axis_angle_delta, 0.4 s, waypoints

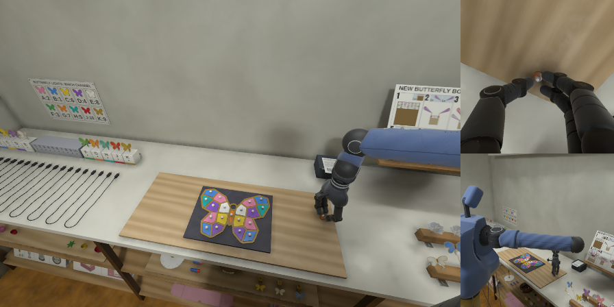R 524 -567 41, 0 -1 -100, 100 -6 0, 12, tips 0 -18 177, 15 17 178, -15 16 178. Head -17 38. Camera 136 -35 785, 75 -23 -62, -29 -96 0

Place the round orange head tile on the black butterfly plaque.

position: 0.0 0.0 0.0; gripper: 0.3; thumb: 0.0 0.5 0.0; index: 0.0 -0.6 0.0; middle: 0.0 -0.4 0.0
head: 0.7 0.0
